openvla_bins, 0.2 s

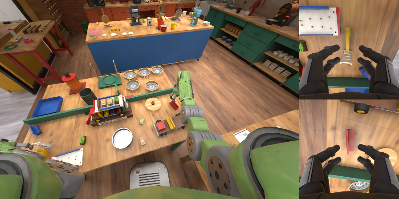R 238 -11 900, 0 60 80, -87 40 -30, 44, tips 18 -30 146, 18 30 147, -18 30 147, -18 -30 147. L -755 320 595, 0 59 80, -96 22 -17, 47, tips 18 32 146, 18 -32 146, -18 -32 146, -18 32 147. Base. Camera 833, 1 -59 -80

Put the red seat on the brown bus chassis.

130 129 126 129 128 128 89 128 128 128 128 128 128 128 128 128 128 128 128 130 128 125 129 128 128 96 128 128 128 128 128 128 128 128 128 128 128 128 129 129 128
